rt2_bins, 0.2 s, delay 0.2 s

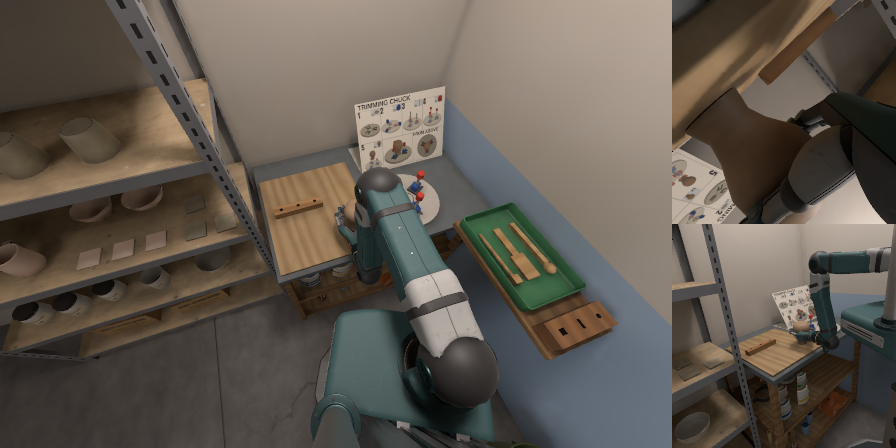R 536 201 98, 98 -18 7, 18 98 0, 96, tips 16 -17 121, 22 100 126, 5 98 126. Camera 8 185 869, 52 9 -85, 17 -99 0

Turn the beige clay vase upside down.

0 128 127 130 133 153 126 0 128 130 129 128 129 127 128 128 128
